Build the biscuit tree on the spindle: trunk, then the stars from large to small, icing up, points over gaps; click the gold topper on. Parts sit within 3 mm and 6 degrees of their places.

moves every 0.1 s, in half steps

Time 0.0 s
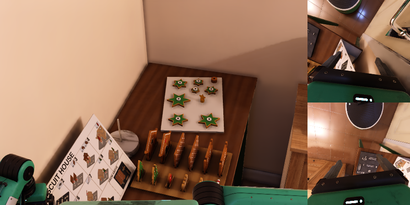C540 R523759404500600500400500493110e614712396 L399770443500600500400500494110e367751362

R498498498 L498498498
B500498501
B501493505
B503485510
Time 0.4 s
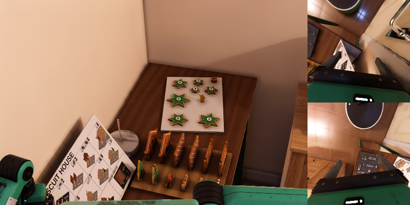C540 R523759404501600500400501493110e615712397 L399771442500600500400500493110e368751362

B505477514
B506470518
B507463523
B509456528
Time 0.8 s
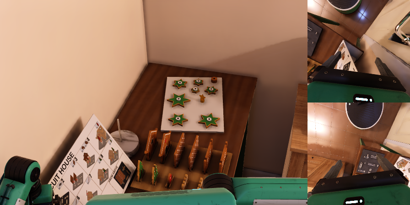C540 R531759410500600500401500487110e622712407 L405771441500600500401500487110e377751359

B510450532
B511445535
B513440538
R504500499 L504498499 B514436540
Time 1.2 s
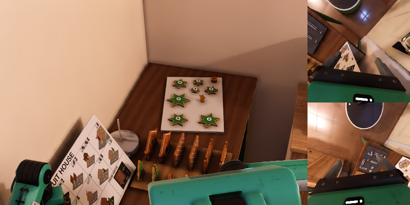C540 R543759421501600500403501476110e633712426 L414770438500600500403501477110e394751354

B515432543
B515430544
B516428546
B516427546
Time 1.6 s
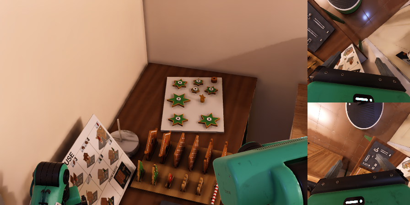C540 R556759436500600500407500464110e644712452 L426771436500600500406500465110e416751351

B516426547
B515427546
B515429545
B515432543
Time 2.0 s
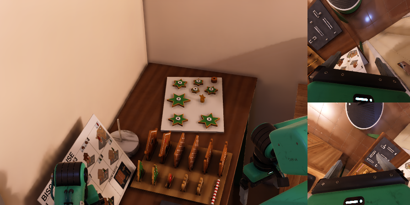C540 R567759453500600500412500452110e652712481 L438770436500600500412500452110e441751350

B514435542
B513438539
B512442536
B511448533
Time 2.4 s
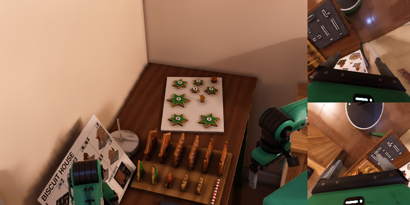C540 R575759469500600500418500442110e656712507 L449770437500600500418500443110e461751352

B510454530
B508460525
B506467521
B505474516
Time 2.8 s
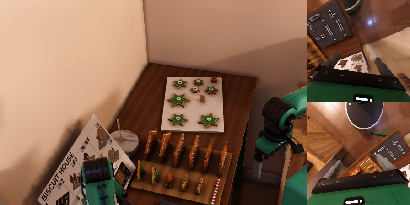C540 R579759479500600500422500437110e657712524 L455770439500600500422500437110e474751354

B504481512
B502489507
B501495503
B504495504
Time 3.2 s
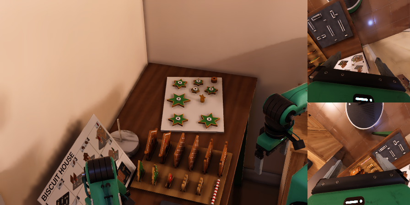C540 R579759481500600500424500435110e657712529 L456770439500600500423500436110e478751355

B509490509
B515482515
B520475520
B526469526
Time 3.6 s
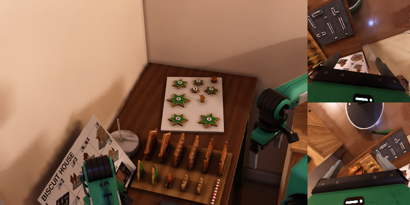C540 R576759488500600500426501432110e653712539 L455771441500600500426501433110e481751359

B531464530
B535459534
B539455538
B542451542
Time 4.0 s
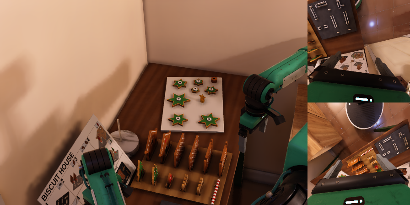C540 R568759509500600500434500425110e640712564 L453771448500600500434500425110e487751368

B545448544
B547446546
B548445547
B548444547
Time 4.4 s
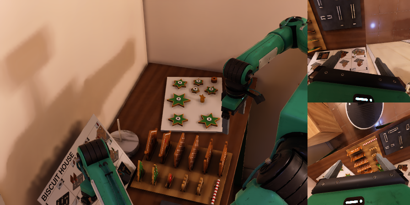C540 R555759532500600500445500417110e619712596 L449771456500600500444500417110e493751381

B548445547
B547447546
B545449544
B542451541
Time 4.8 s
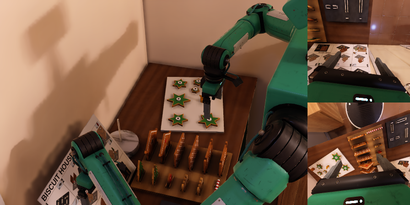C540 R539759552500600500456500410110e594712624 L444771463500600500456500410110e498751394

B539454538
B535459534
B531464530
B525470525
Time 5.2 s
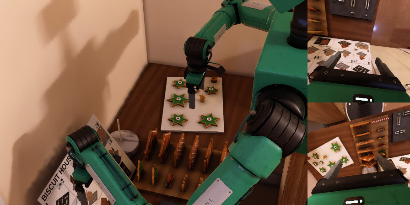C540 R526759566500600500465500406110e572712644 L440770469500600500465500406110e500751405

B520476521
B515482515
B509489509
hold
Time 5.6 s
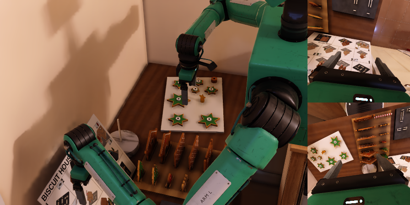C540 R520759571500600500469500405110e562712652 L438771470500600500468500405110e501751410

hold
hold
hold
hold
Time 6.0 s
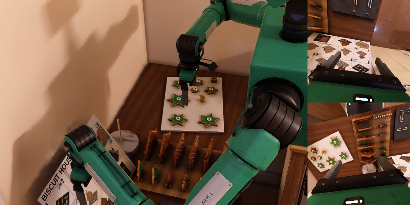C540 R521759570500600500469500405110e562712652 L438771469500600500468500405110e501751410

hold
hold
hold
hold
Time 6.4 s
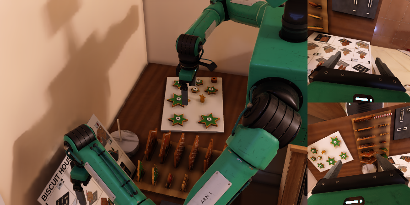C540 R520759570500600500469500405110e562712652 L438771470500600500468500405110e501751410

hold
R502500502500502500500
R506504509498508500500
R512510523498518500500
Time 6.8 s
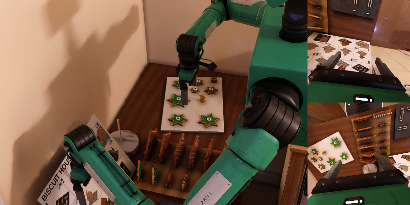C540 R521760572501600500465500406110e563712653 L438771470500600500468500405110e501751410

R520522543494538497500
R525532562493554497500
R530540577491566496500
R533544584491572496500
